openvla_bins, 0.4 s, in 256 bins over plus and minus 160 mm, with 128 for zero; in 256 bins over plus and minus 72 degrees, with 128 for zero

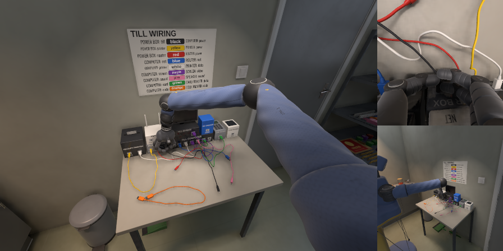R -160 163 992, -16 80 57, -95 4 -31, 0, tips 0 -13 160, 15 3 159, -15 11 160. Base. Head -17 32. Camera 1501, 0 -84 -54

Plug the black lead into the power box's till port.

129 130 125 128 128 128 0 128 123 131 128 133 130 128 132 130 128 128 128 128 128
